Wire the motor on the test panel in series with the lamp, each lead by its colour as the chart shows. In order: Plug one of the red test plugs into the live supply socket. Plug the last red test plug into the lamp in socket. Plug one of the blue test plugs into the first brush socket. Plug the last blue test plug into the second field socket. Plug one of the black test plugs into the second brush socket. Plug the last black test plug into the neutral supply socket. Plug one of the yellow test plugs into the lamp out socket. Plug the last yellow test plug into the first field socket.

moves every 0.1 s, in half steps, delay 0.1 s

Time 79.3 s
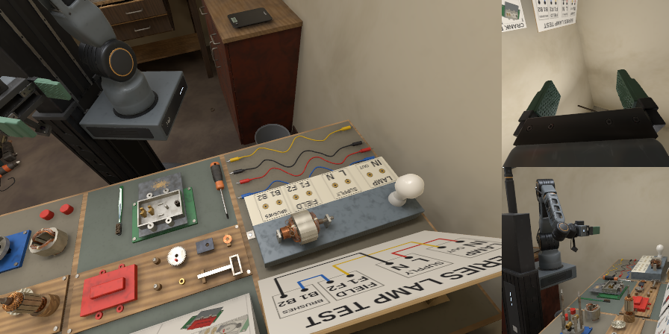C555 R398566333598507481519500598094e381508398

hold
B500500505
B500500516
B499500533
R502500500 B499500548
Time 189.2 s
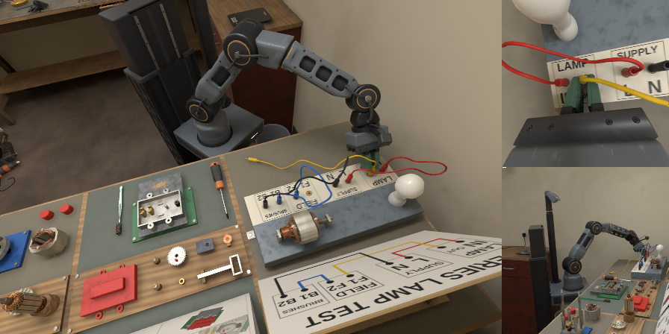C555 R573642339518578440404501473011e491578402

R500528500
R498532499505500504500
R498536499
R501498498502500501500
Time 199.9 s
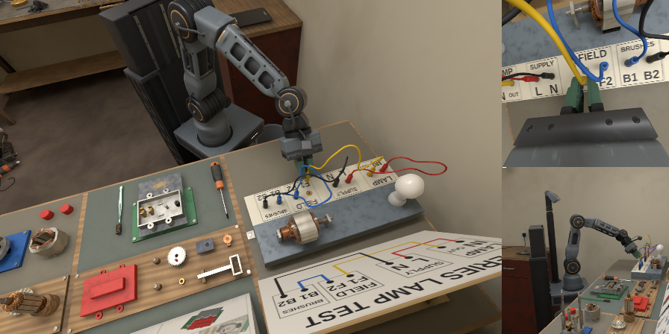C555 R526635330517579441404500473011e458563412

R506508484
hold
hold
hold
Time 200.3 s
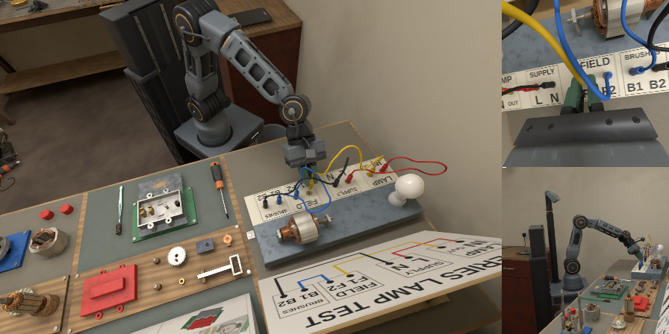C555 R528636327517579441404500473011e461564409

hold
hold
hold
R500510500
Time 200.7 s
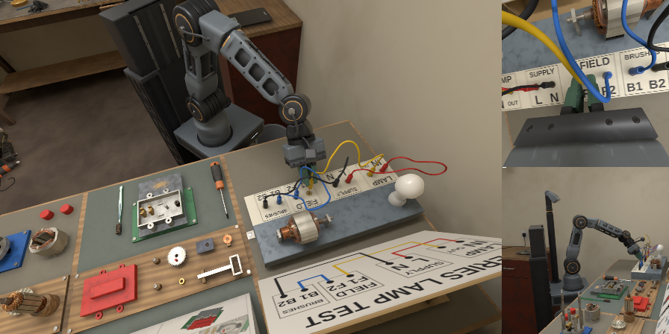C555 R528636327517579441404500473011e461564409

R500520500
R500520500
R500516500
R500512500
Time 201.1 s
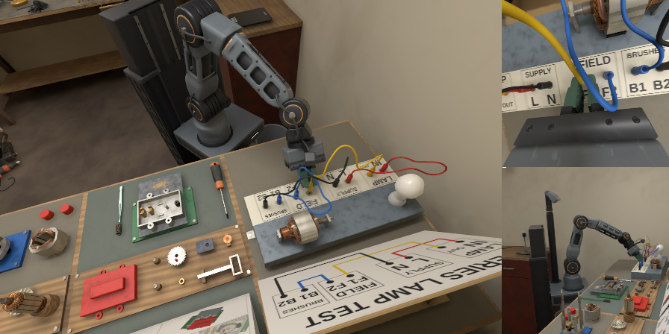C555 R528640327517579441404500473011e462565408

R500510500
hold
hold
hold
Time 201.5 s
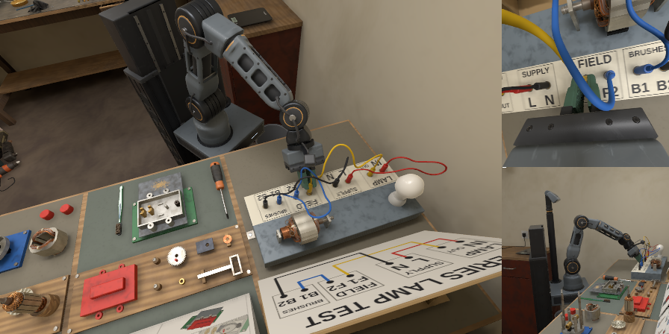C555 R528641327517579441404500473011e463565407

hold
R500504500
R500510500
R500514500
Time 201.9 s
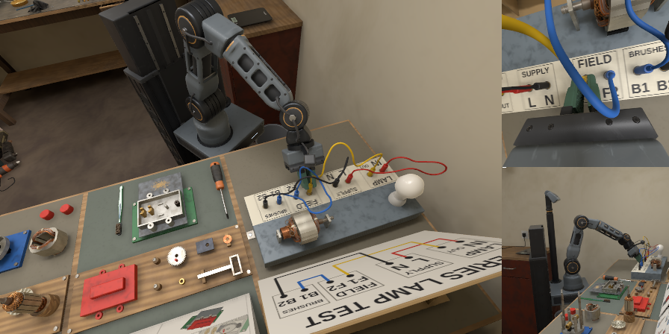C555 R528641327517579441404500473011e463565407

R500516500
R500518500
R499520502
R499524502
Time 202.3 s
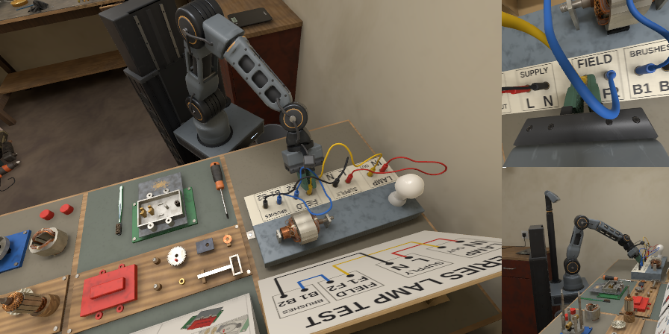C555 R528643327517578440404500473011e463565407

R499528502
R499532502
R499534502
R500498500503500500500
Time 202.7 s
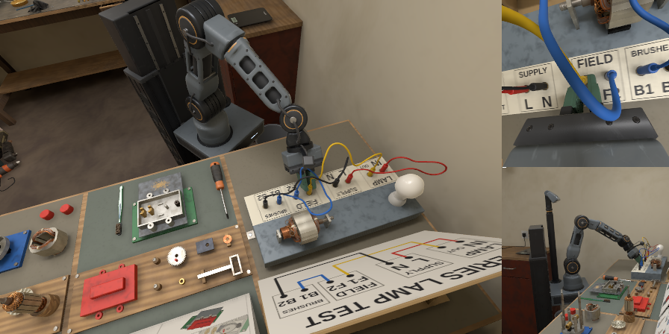C555 R528644327518577438404500473012e464565407

R500498500504500501500
hold
hold
hold
hold
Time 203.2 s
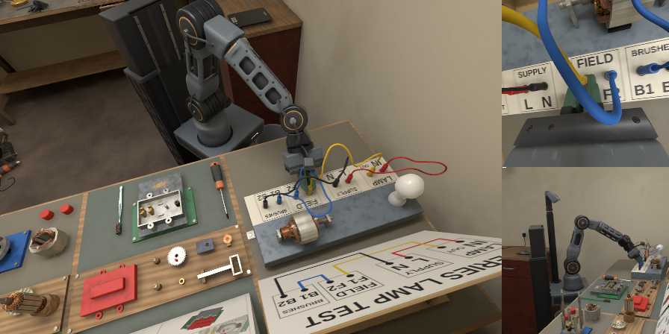C555 R528644326517578440404501473011e464565407

R499498502502500501510
hold
hold
hold
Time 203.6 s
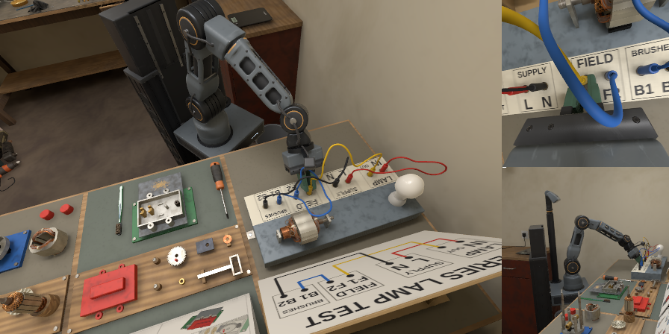C555 R528644326517579441404500473016e464565406

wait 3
R500500500
hold
hold
R500498500
R498496499
hold
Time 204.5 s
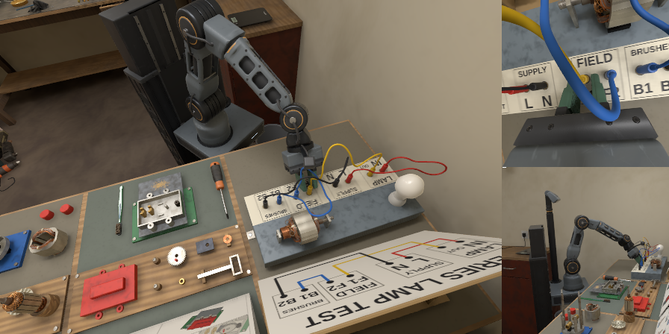C555 R528643327517579441404500473021e464565407

hold
hold
R500500500500498500479
hold
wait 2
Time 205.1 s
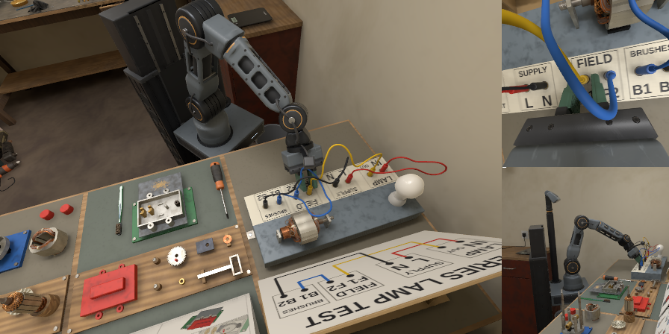C555 R528643327518579441404500472018e463565407

hold
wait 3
R500502500
R500508500
R500512500
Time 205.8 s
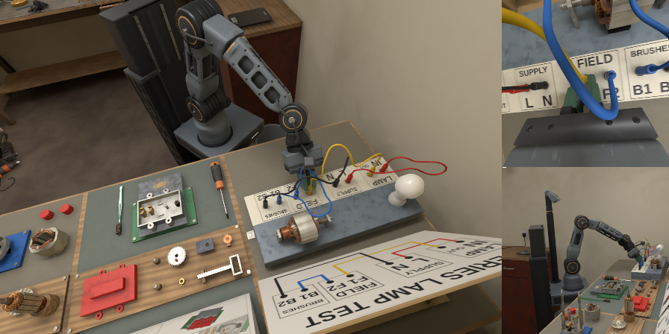C555 R528643327518579441404500472012e463565407

R499518502
R499522502
R499528502
R499532502
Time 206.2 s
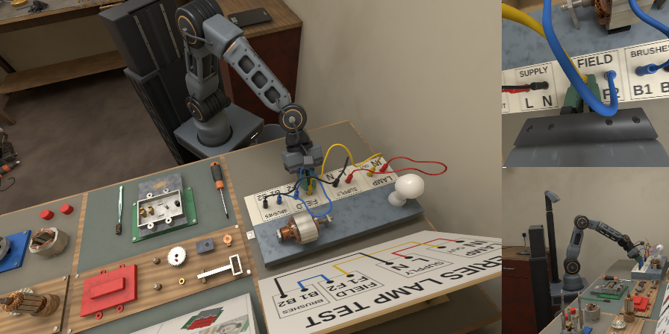C555 R528643327519577439404501472012e463565407

R498534499
R497534500507502504500
R501500498500500500500
hold
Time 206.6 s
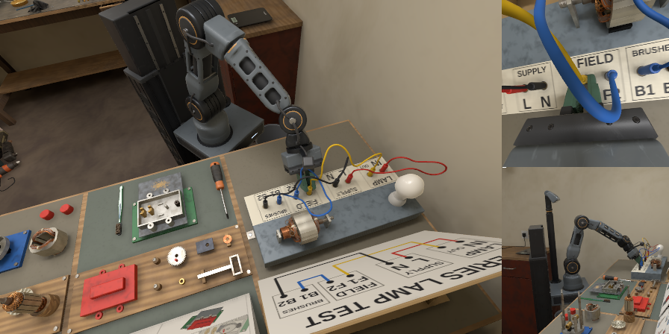C555 R528644327519577439404501472011e464565406

hold
hold
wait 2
R501498498
R501496498
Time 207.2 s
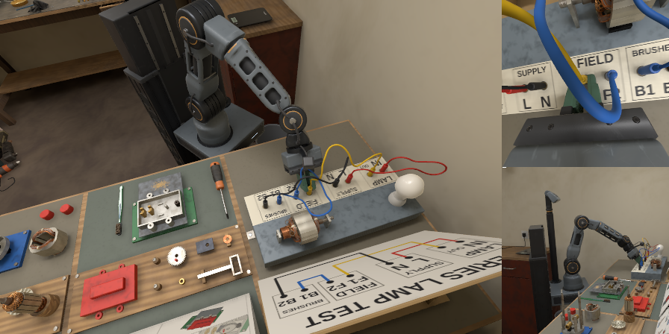C555 R528644327519577439404500472011e464565407

hold
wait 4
R501496498498500499517
hold
hold
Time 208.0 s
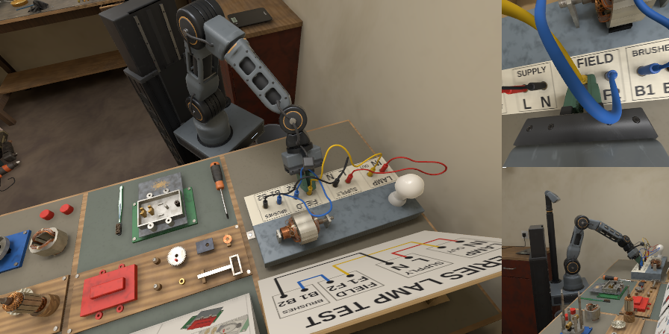C555 R528644327518577439404500472011e464565407

hold
hold
hold
hold
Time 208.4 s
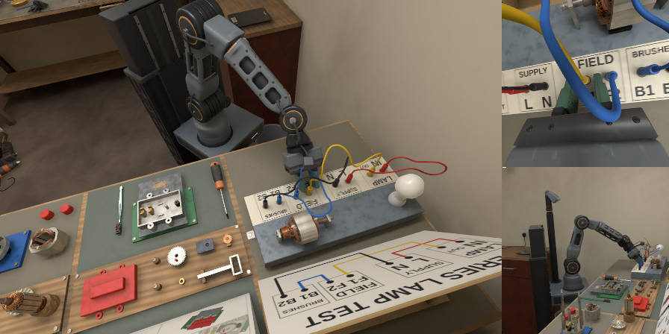C555 R528644326519577439404501472028e464565407

hold
R497486513
R492470528
R489450543
R487436558
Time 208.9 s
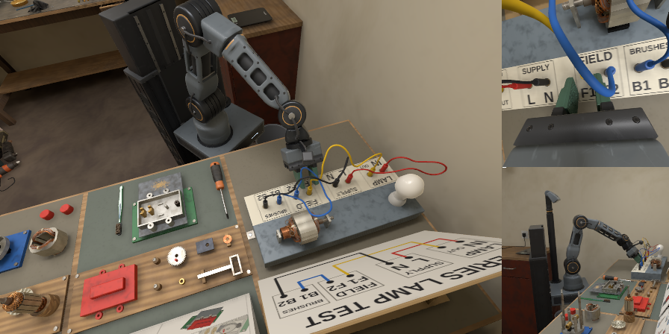C555 R528642328519577439404501472028e461564409

R487426573
R491424582
R497436577502500501500
R501450564
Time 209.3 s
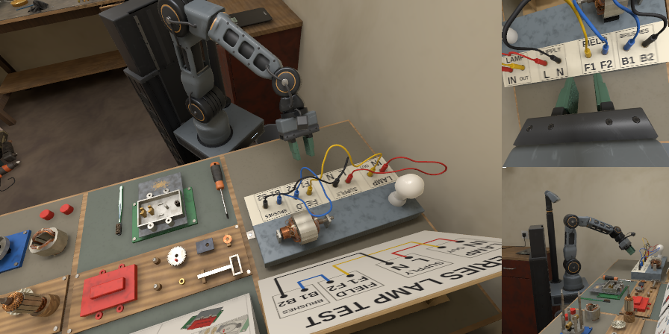C555 R525626344519576438404501472028e449562420

R504468548
R504480532
R503490515
hold
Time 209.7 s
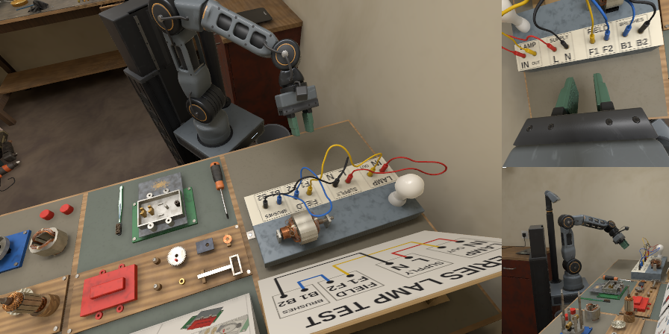C555 R525618355518577438404500472028e443562423

hold
hold
hold
hold
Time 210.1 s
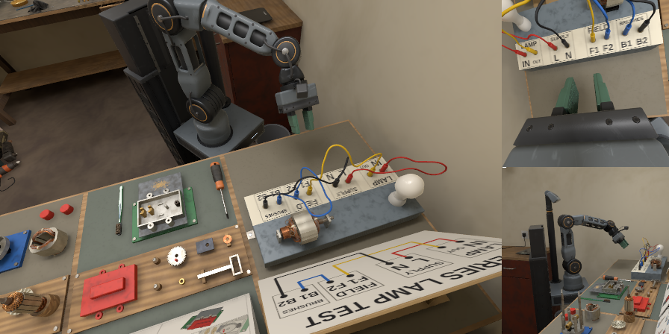C555 R525617355518577439404500472028e442562424

hold
hold
hold
hold
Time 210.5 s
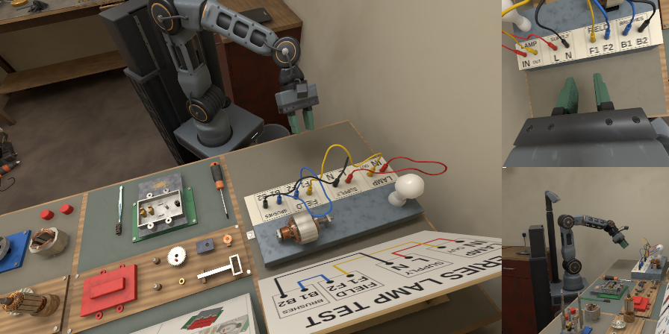C555 R526617355518577439404500472028e442562424

done
